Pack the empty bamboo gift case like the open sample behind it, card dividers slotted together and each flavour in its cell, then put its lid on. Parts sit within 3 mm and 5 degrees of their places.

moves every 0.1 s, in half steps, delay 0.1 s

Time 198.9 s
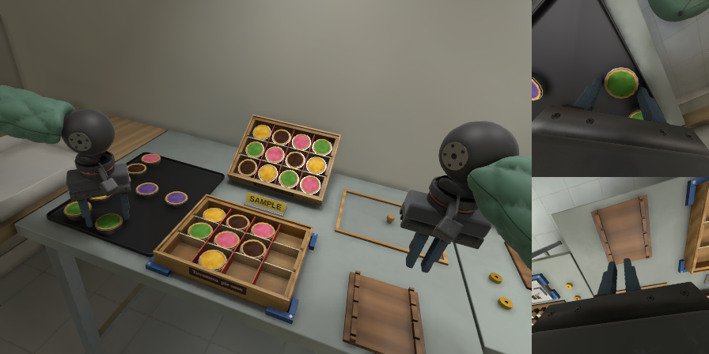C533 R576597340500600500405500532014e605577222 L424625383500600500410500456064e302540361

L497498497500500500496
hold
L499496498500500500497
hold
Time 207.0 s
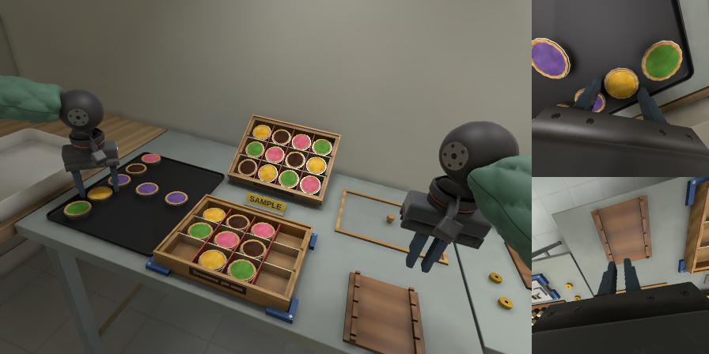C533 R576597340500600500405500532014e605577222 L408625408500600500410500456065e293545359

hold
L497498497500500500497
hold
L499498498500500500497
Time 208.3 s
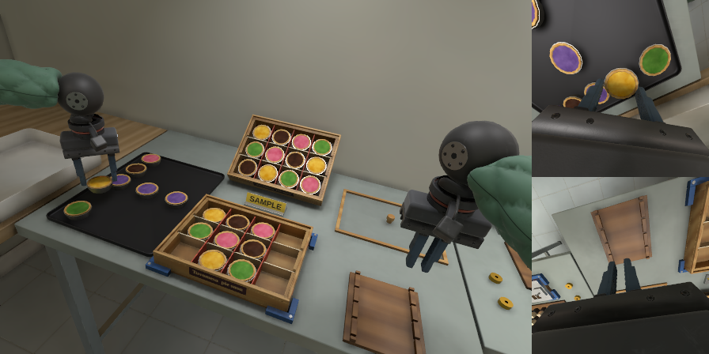C533 R576597340500600500405500532014e605577222 L410614407500600500410500456057e295539358

L587478464e575486527
L597494461e586494531
L598496460e589496528
L597496458e590498526
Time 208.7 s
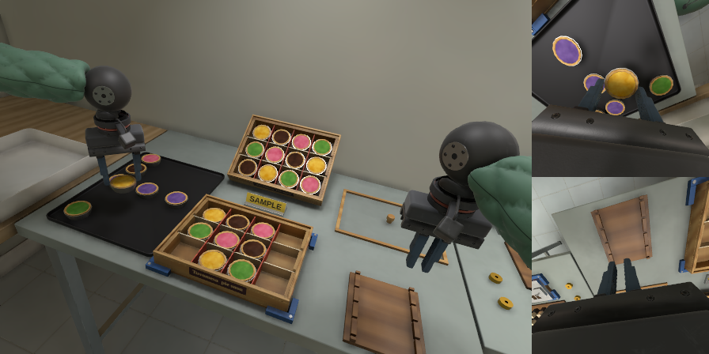C533 R576597340500600500405500532014e605577222 L429610400500600500410500456057e308534361

L597496458e594500525
L597496461e596500521
L600498458e599502518
L598498460e599504515
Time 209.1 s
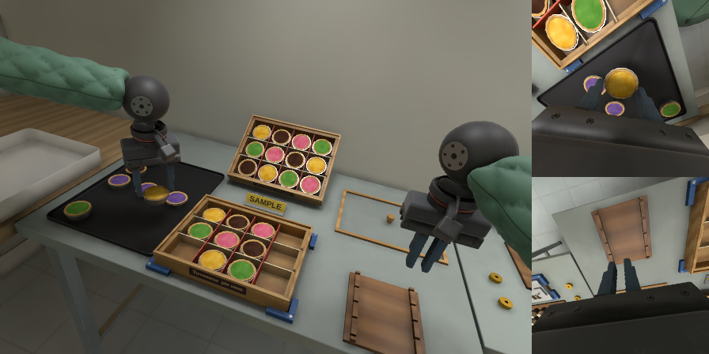C533 R576597340500600500405500532014e605577222 L451609392500600500410500456057e326532365

L598496460e600506512
L596496459e602506508
L596496459e602510506
L597496461e605508500
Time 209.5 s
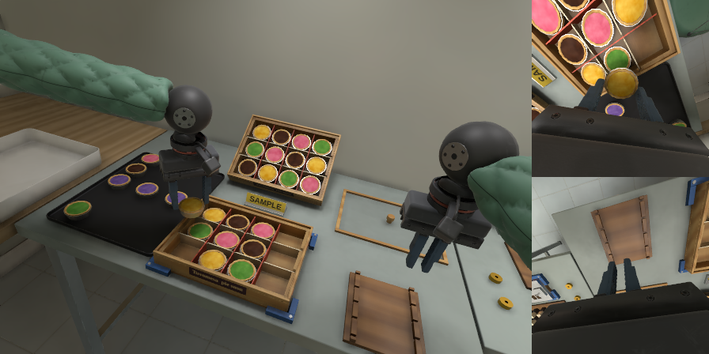C533 R576597340500600500405500532014e605577222 L472609383500600500410500456057e346532367

L596498459e603510497
L596496459e605510493
L600496458e609514489
L597496461e607516486
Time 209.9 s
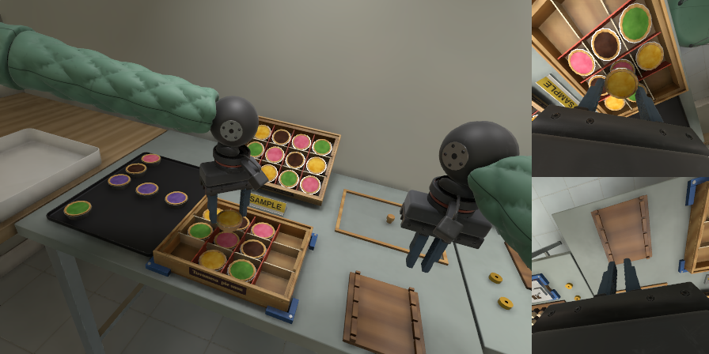C533 R576597340500600500405500532014e605577223 L497609374500600500410500456057e372532366

L596498459e607520483
L592502462e602522480
L584512464e596526479
L555528476e570532488
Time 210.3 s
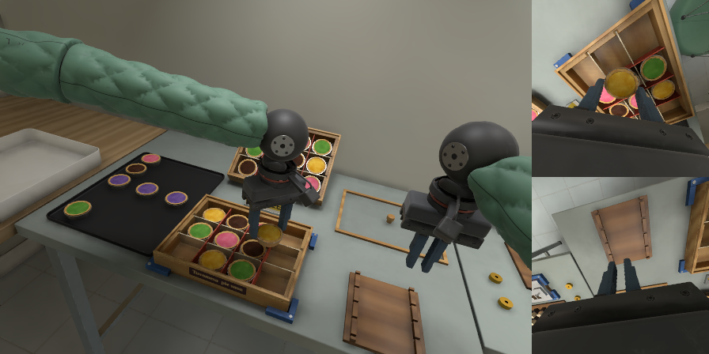C533 R576597340500600500405500532014e605577223 L515610367500600500410500456057e387534363

L527542486e546536497
L506538495e524532501
L500528497e517528502
L499514498e516520500
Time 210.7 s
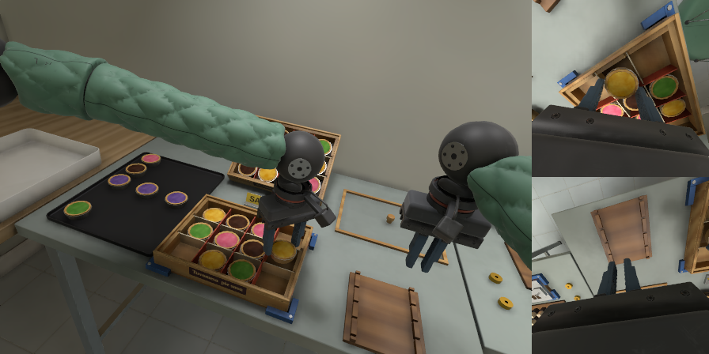C533 R576597340500600500405500532014e605577223 L521618365500600500410500456057e396538361

hold
L497496497
hold
hold
hold
